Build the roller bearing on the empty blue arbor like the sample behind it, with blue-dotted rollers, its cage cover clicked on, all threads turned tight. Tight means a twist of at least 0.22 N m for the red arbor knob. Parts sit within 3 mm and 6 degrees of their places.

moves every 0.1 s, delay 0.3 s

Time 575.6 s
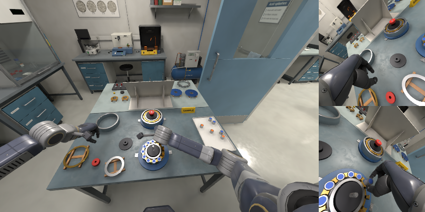C540 R498649343500600500493500600010t515529624i515562626m506545563r490542556l478542551e574616293 L415627330500600500491500400005t515468625i516438625m506456574r490460566l478461560e373571235

R501506499t499498500i499502500
Rt500497500i500503500
Rt500496500i500504500
R502498499i500506500m500498503r500500503l501498502
R506489500500499500500m500499503r500499504l501498505
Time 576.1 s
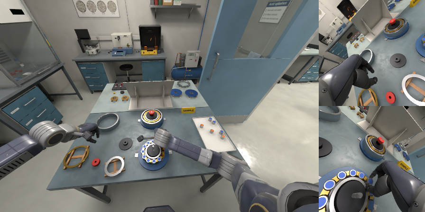C540 R498655343500600500493500600013t515527624i515564626m506545563r490542556l478542551e574618291 L415627330500600500491500400005t515468625i516438625m506456574r490460566l478461560e373571235

R513482502500498500500m500498508r500498507l500499504e511492503
R529485505500496500500m500499507r500500504l500499503e525493494
R544493508500493500500m500500506r500500504l500500502e536497481
R552498509500491500500m500501503r500500502e540498473
R554499510500491500500m500500502r500500502l501500502e538495471
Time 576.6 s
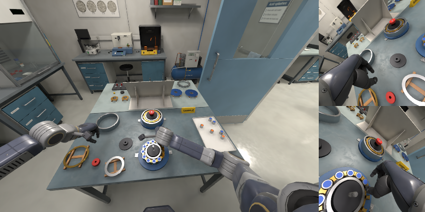C540 R502650344500600500491500600018t515523624i515571626m506543568r490541561l478540555e580616290 L415627330500600500491500400005t515468625i516438625m506456574r490460566l478461560e373571235

R554500510500492500500m500500502r500500502e535491472
R553500510500492500500l500500502e533488474
R553499510500492500500r500499501l500500502e530487476
R553499510500491500500r500499501e526485478
R554500510500491500500e523483481
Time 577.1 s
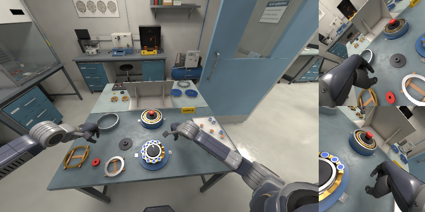C540 R527649349500600500477500597019t515523624i515571626m507543573r490541565l479539558e596614278 L415627330500600500491500400005t515468625i516438625m506456574r490460566l478461560e373571235

R554500509500492500500e520483484
R553499509500492500500
R552499510500491500500
R552500510500491500500
R552500510500491500500
